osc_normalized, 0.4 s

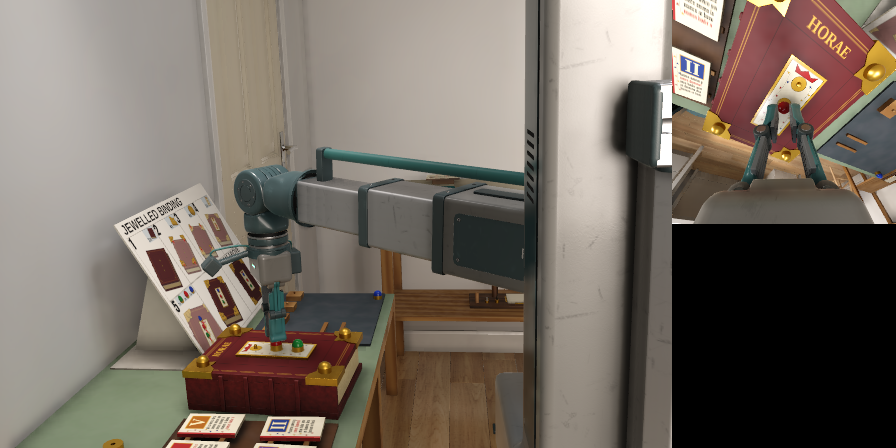R 439 540 103, 0 0 -100, 87 48 0, 14. Camera -597 282 510, 97 14 -22, 13 -99 -5

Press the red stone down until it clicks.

[0.000, 0.000, -0.034, 0.000, 0.000, 0.000, 0.99]
